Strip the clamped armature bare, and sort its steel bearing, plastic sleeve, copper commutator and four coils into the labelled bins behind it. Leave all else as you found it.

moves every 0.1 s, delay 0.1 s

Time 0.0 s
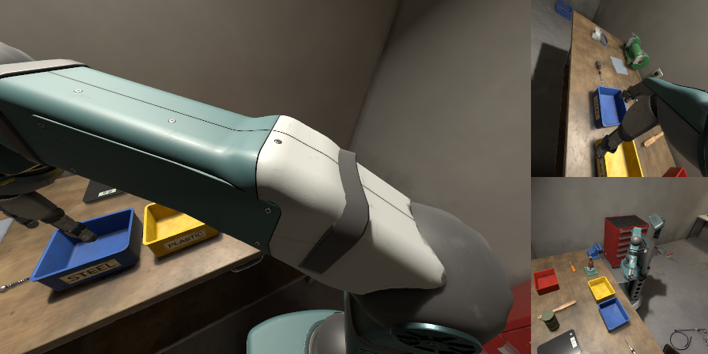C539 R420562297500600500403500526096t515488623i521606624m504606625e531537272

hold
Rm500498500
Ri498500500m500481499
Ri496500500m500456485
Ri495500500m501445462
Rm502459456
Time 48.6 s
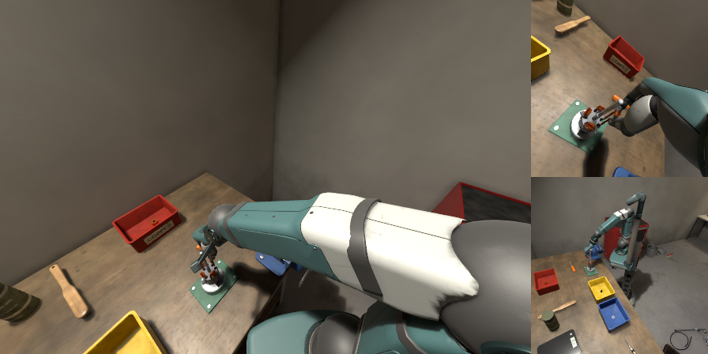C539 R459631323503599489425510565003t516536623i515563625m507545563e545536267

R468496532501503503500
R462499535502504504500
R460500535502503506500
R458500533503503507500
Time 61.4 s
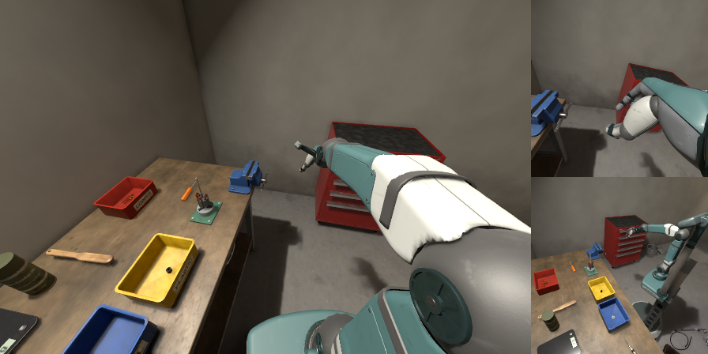C539 R539600393464587534553489584020t515522625i515572625m506543574e543536265

B499501582
B499501581
B499501578
B499501575
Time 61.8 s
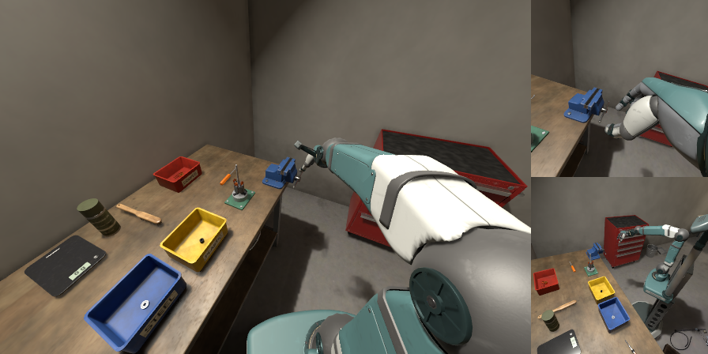C539 R539600393464587534553489584020t515522625i515572625m506543574e542536265

B499502570
B499502566
B499502560
B499502554
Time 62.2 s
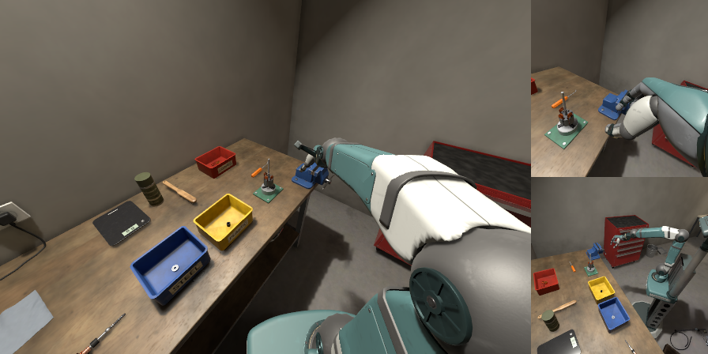C539 R539600393464587534553489584020t515522625i515572625m506543574e543536265

B499502547
B499502540
B499502532
R501500500 B499502523
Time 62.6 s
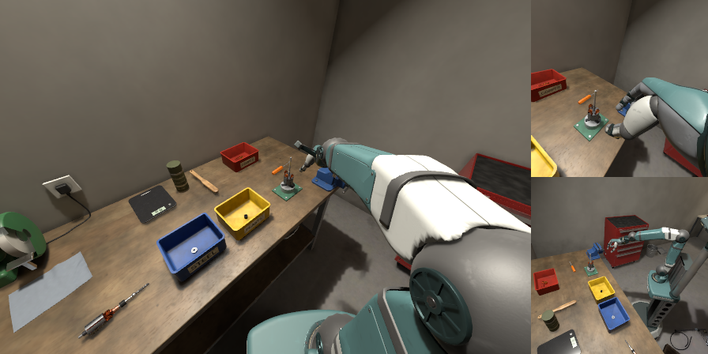C539 R539600393464587534553489584020t515522625i515572625m506543574e543536265

B499502514
R501500500 B499502506
hold
hold
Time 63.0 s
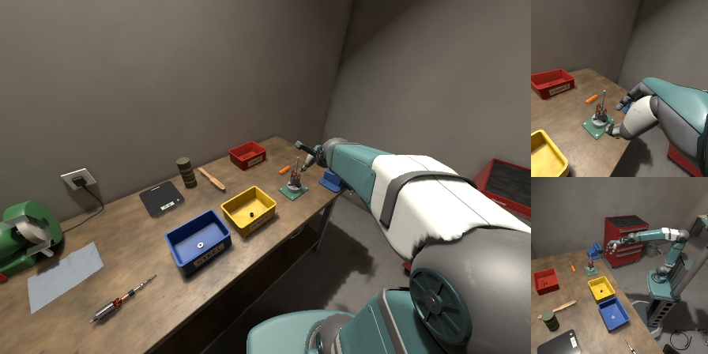C539 R540600393464587534553489584020t515522625i515572625m506543574e542536265

B500500501
B505500508
B513500521
B523501534
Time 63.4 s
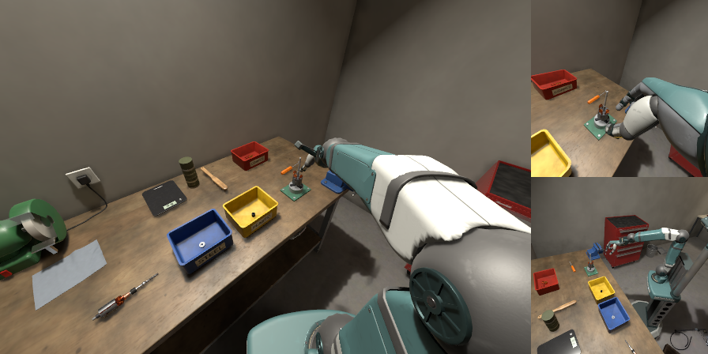C539 R540600393464587534553489584020t515522625i515572625m506543574e542536265

R499501502 B532501543
B539501550
B542501557
R499500500 B543501560
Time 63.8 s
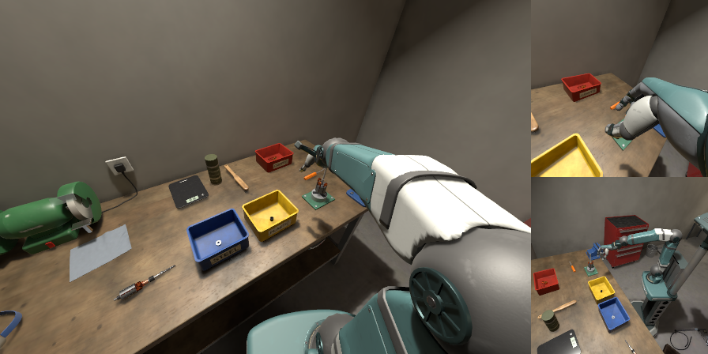C539 R539600393464587534553489584020t515522625i515572625m506543574e543536262

B540501557
B534500550
B526500539
B517499525
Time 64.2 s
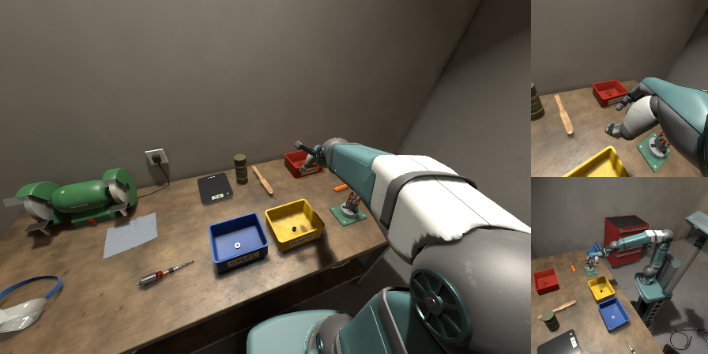C540 R539600393464587534553489584020t515522625i515572625m506543574e543536263

R501499499 B507499510
hold
hold
hold
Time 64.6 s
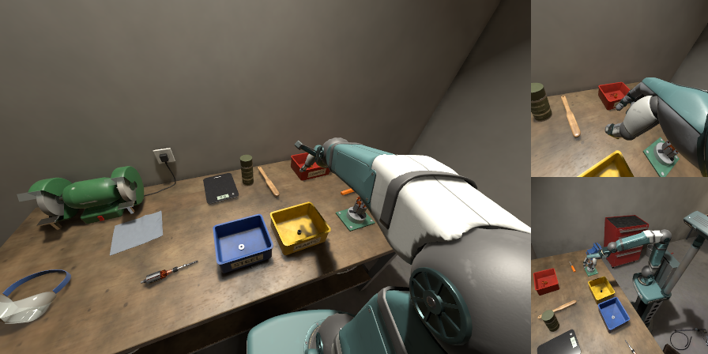C539 R540600393464587534553489584020t515522625i515572625m506543574e542536265

R500501501
hold
hold
hold
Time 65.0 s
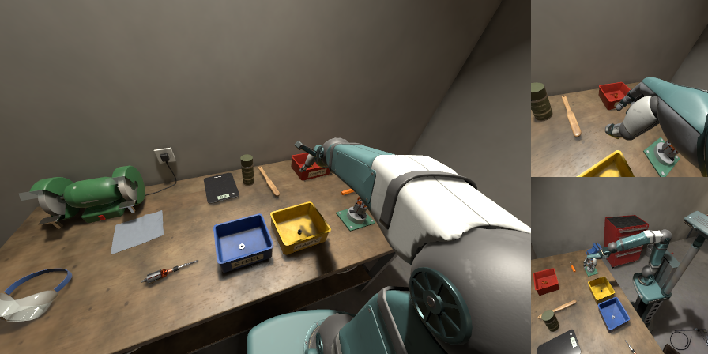C539 R540600393464587534553489584020t515522625i515572625m506543574e542536265

hold
hold
R510504497500503500500 B500500500
R521509494500506501500
R532514491500509501500
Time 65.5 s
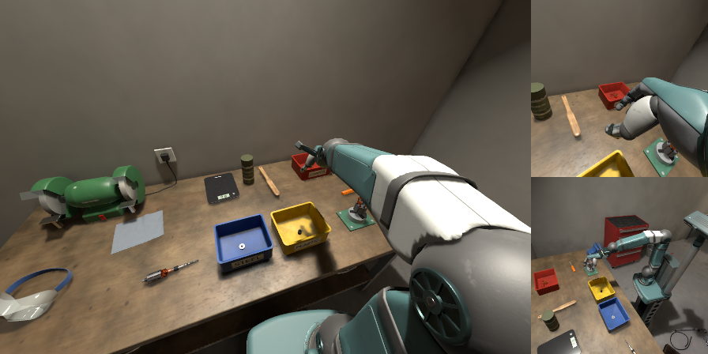C539 R543602392465587535555489583020t515522625i515572625m506543574e542536264

R541517489500511501500
R546518487500513502500
R548518486500514503500
R548518486500514503500
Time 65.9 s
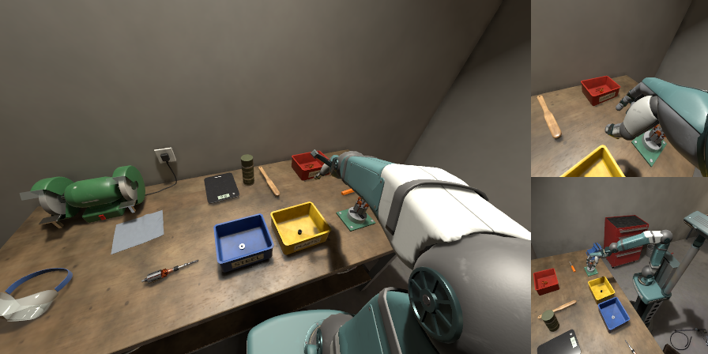C539 R557608389468586540567491574020t515522625i515572625m506543574e542536263

R549519486500515503500
R549520486500515504500
R550520486500515504500
R550520486500515503500
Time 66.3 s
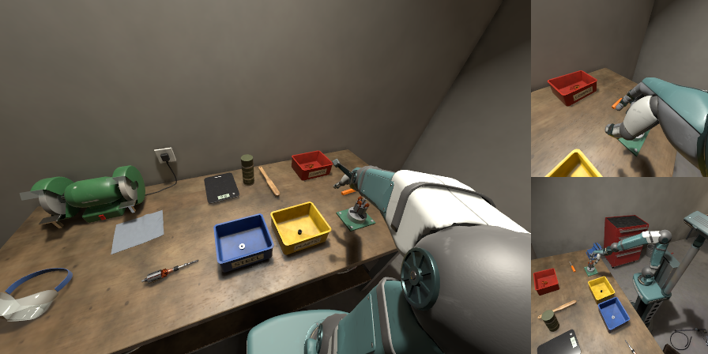C539 R579617383473584547583495555020t515522625i515572625m506543574e542536267

R549521486501515503500
R548523487501514503500
R548524489501513502500
R545525492501511501500
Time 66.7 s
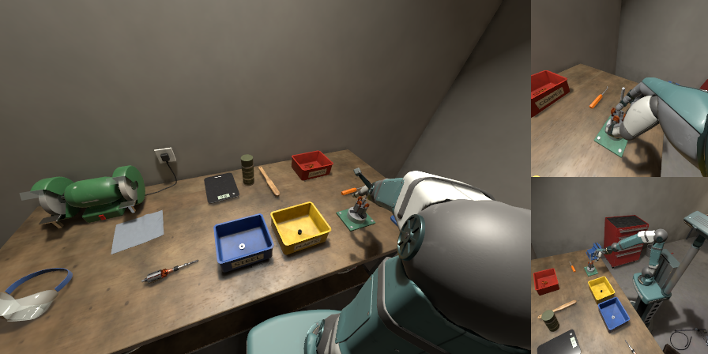C539 R597625379478582552592499539020t515522625i515572625m506543574e545536273

R539525494500509501500
R526522498
R514517502500503500500
R506509501
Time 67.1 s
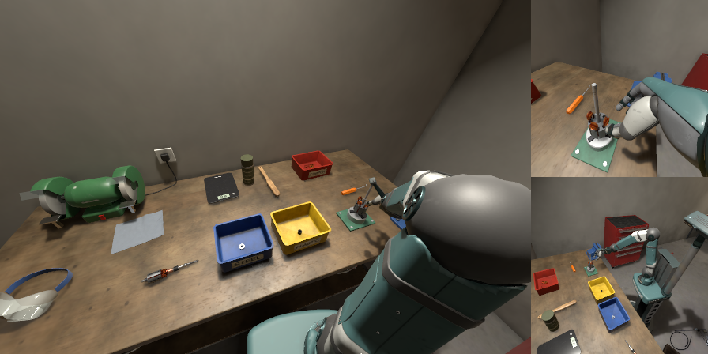C539 R612635377483582555596501528020t515522625i515572625m506543574e553538282

hold
R501500499
hold
R500500500500500500500
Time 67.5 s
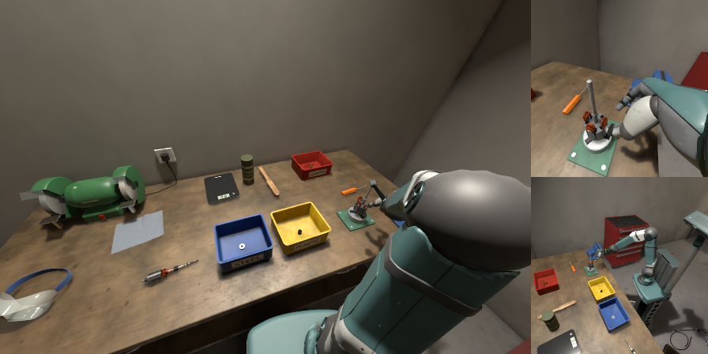C539 R613637378484582555596501527020t515522625i515572625m506543574e555539284

R500500500
hold
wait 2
R498508505500499500500
R496517510500498500500
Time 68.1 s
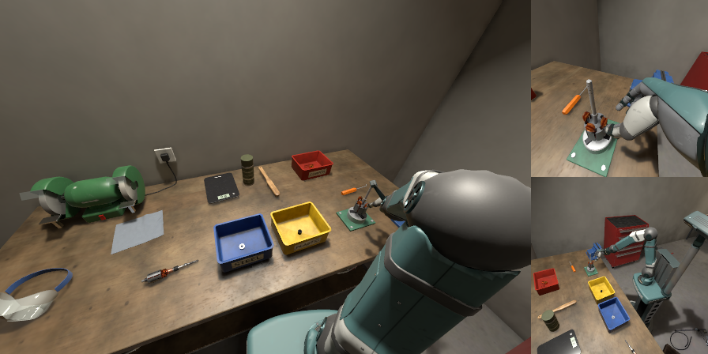C539 R613637378484582556596501527020t515522625i515572625m506543574e555539285

R497518512500498500500
R498513509
R498508506500499500500
R498507505500499500500
